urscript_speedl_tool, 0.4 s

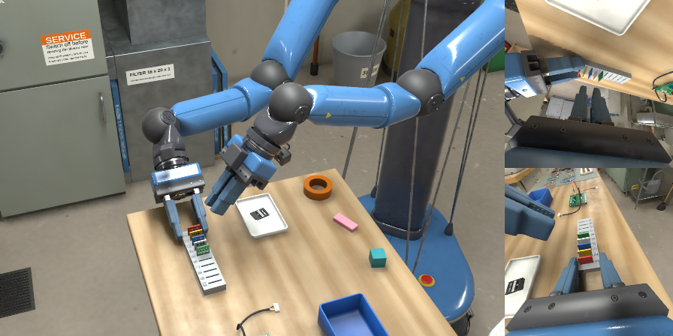R -107 837 860, 31 50 -81, -94 0 -35, 39. L -56 762 849, -58 74 -34, 51 0 -86, 12. Camera 1707, 1 62 78, 100 -1 0

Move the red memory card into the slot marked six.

speedl(in_tool([-0.003, -0.023, -0.005, 0.18, 0.00, -0.10]), a=5) # right
rq_move(184) # right
speedl(in_tool([0.006, -0.016, 0.022, 0.01, 0.37, 0.02]), a=5) # left
rq_move(234) # left
